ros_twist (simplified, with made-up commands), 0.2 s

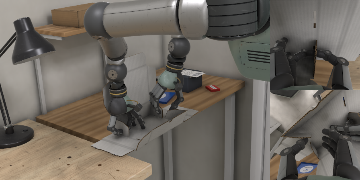R 511 -96 69, 20 15 -97, 51 83 23, 39, tips 0 -29 144, 23 28 146, 0 28 147, -23 28 147. L 581 60 10, 0 -6 -100, 4 100 -6, 0, tips 0 10 127, 23 -81 144, 0 -6 130, -23 -81 144. Base. Camera -353 1012 616, 64 -70 -32, -75 -66 -6

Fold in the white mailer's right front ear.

right_twist: {linear: {x: 0.011, y: -0.098, z: 0.080}, angular: {x: 0.18, y: -0.28, z: -0.64}}
right_gripper: {position: 0.039}
right_thumb: {thumb_x: 0.000, thumb_y: -0.001, thumb_z: 0.006}
right_index: {index_x: 0.000, index_y: 0.000, index_z: 0.000}
right_middle: {middle_x: 0.000, middle_y: 0.000, middle_z: 0.000}
right_ring: {ring_x: 0.000, ring_y: 0.000, ring_z: 0.000}
left_twist: {linear: {x: 0.000, y: 0.000, z: 0.000}, angular: {x: 0.00, y: 0.00, z: 0.00}}
left_gripper: {position: 0.000}
left_thumb: {thumb_x: 0.000, thumb_y: 0.000, thumb_z: 0.000}
left_index: {index_x: 0.000, index_y: 0.000, index_z: 0.000}
left_middle: {middle_x: 0.000, middle_y: 0.000, middle_z: 0.000}
left_ring: {ring_x: 0.000, ring_y: 0.000, ring_z: 0.000}
cmd_vel: {linear: {x: 0.000, y: 0.000}, angular: {z: 0.00}}
